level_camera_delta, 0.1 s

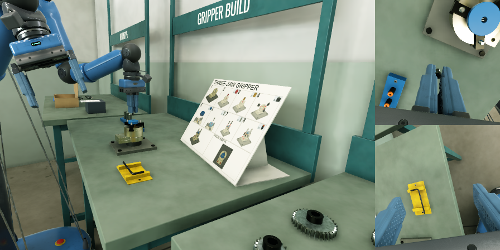R -284 66 511, 39 91 -15, -86 30 -42, 94. L -220 173 930, 0 100 0, -74 0 -68, 9. Base. Camera 305, 1 24 97, 100 -3 0

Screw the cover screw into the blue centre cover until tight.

R500500500 L511488453500494500491 B500500500
